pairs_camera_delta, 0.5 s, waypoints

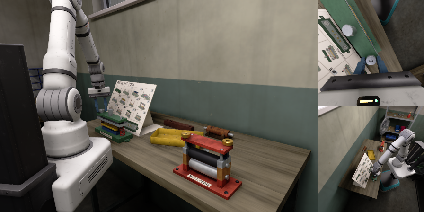R -317 19 1091, 5 97 25, -95 13 -29, 34. Base. Camera 402, -5 -97 -25

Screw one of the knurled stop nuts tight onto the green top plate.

position x=-1 y=-1 z=+0 rotation rx=-3.0 ry=-54.5 rz=-13.7 grip=+6 | base forward=+0 left=+0 turn_left=+0.0
